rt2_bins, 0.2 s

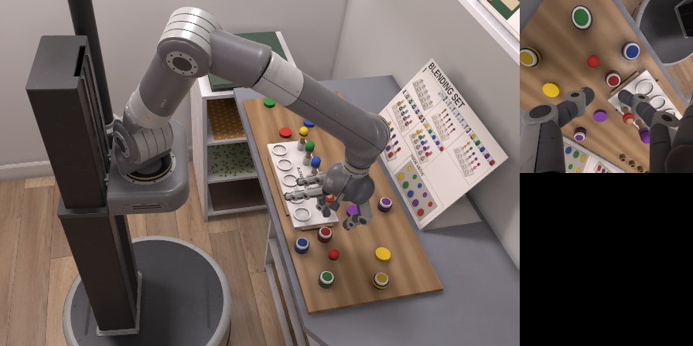R 523 -208 131, -3 3 -100, -77 64 5, 35, tips 0 -30 176, 30 125 157, 0 28 178, -30 125 157. Base. Camera 179 -943 1098, 13 67 -73, 99 -12 7

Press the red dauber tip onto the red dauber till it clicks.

0 128 108 112 128 127 136 196 128 128 128 128 128 128 128 128 128 128 128 128 128 128 128
